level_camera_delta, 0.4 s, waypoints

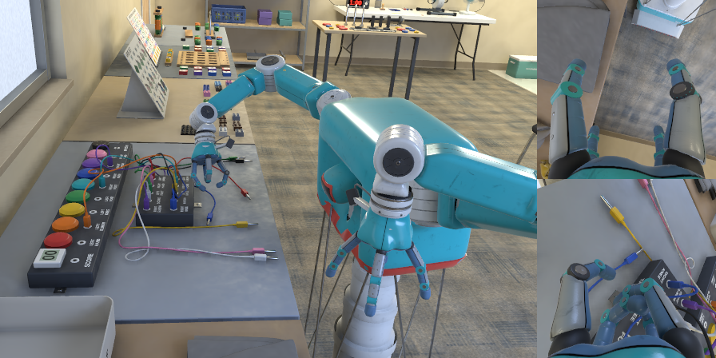R -127 659 1386, 15 74 -66, -97 -1 -23, 29, tips 0 -27 114, -12 0 96, 0 15 123, 18 0 75. L 199 481 705, 0 100 0, 31 0 95, 126, tips 0 73 123, 73 0 123, 0 -73 123, -73 0 123. Base. Camera 1506, 3 41 91, 100 -6 0

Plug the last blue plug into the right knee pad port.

R502517497495505499499t500500500i494500488m500501500r500500504 L500500500 B500500500
